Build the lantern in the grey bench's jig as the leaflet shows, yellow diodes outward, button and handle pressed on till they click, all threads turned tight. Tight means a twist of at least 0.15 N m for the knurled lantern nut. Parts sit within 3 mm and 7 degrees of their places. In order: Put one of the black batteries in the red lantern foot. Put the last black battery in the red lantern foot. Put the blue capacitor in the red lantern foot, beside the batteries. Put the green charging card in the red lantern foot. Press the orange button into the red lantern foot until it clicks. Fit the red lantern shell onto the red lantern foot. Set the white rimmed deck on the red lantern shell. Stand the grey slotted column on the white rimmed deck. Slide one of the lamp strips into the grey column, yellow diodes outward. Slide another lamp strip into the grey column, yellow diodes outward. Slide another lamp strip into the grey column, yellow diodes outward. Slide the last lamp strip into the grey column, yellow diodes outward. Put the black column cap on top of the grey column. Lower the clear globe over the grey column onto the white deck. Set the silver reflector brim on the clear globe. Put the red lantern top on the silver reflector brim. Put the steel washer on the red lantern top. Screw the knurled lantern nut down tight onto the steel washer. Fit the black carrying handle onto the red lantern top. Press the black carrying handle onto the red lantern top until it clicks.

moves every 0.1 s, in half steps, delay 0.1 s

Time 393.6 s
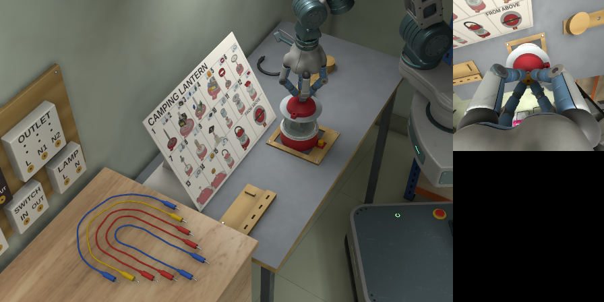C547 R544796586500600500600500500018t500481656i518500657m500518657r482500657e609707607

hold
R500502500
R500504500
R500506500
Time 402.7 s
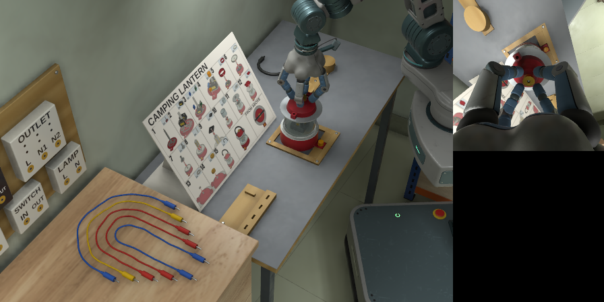C547 R544800586500600500482500402034t500474657i526500658m500526658r474500658e608708607

R500498502500392500500
R500500502502392500500
R500500500502390500500
R500500500500390500500
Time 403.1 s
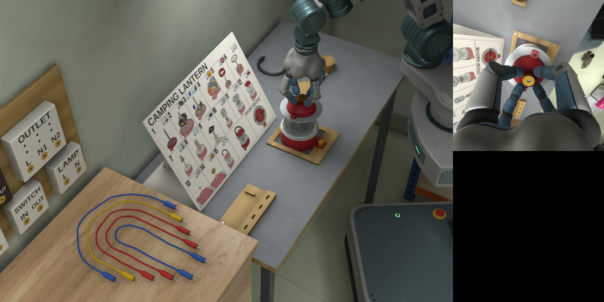C547 R544800586500600500557500418034t500474657i526500658m500526658r474500658e608708607

R500500500500392500500
R500500500500396500500
R500500498500420502500
R500500500500448502500
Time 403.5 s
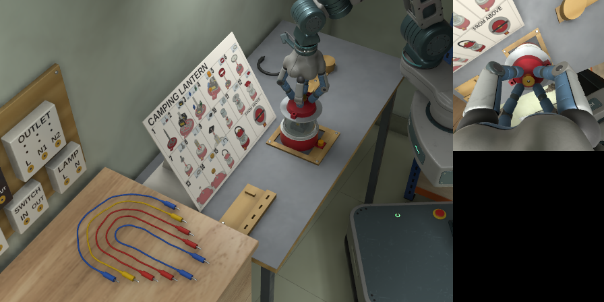C547 R544800586500600500598500483034t500474657i526500658m500526658r474500658e608708606

R500500500500474500500
hold
hold
hold
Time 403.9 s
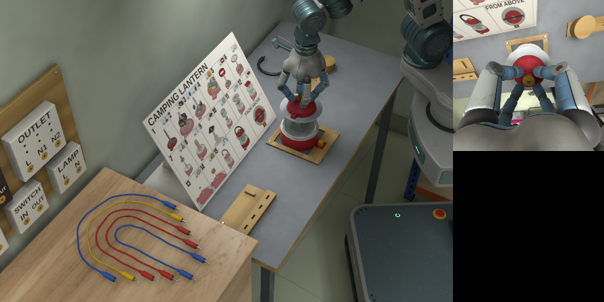C547 R544800586500600500600500507034t500474657i526500658m500526658r474500658e608708606

Rt500505500i495500500m500495500r505500500
hold
Ri495500500m500495500r505500500
Rt500505500i495500500m500495500r505500500
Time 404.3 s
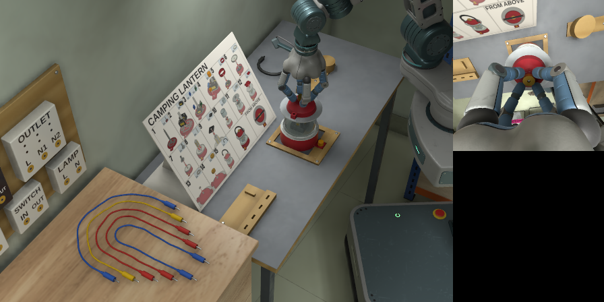C547 R544800586500600500600500507026t500478657i523500658m500523658r478500658e608708606

Rt500503499i496500498m500495498r504500498
Rt500507496i488500494m500488494r512500494
Rt500512493i480500489m500480489r519500489
Rt500513493i479500488m500479488r520500488
R500498500500508500500r520500489
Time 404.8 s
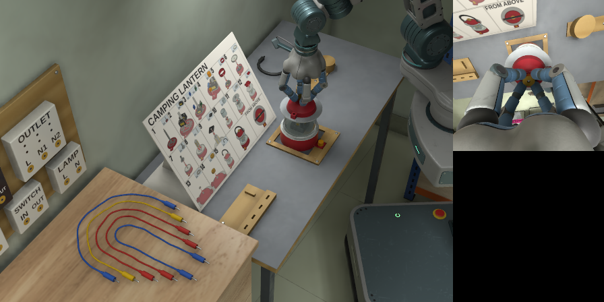C547 R544800586500600500600500507019t500481656i520500657m500519657r481500656e608708606

R500500500500524500500
R500500500500550500500
R500500500500580500500
R500500500500600500500t500514493i477500487m500477487r522500488
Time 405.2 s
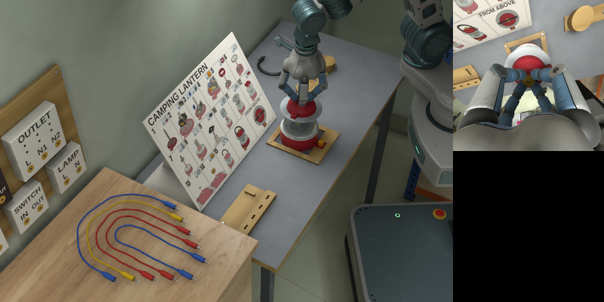C547 R544801586500600500599500488018t500481656i519500656m500519656r482500656e608708606

R500498500500608500500i476500486m500476486r523500487e502502502
R500498500500610500500
R500500500500610500500
R500500500500608500500
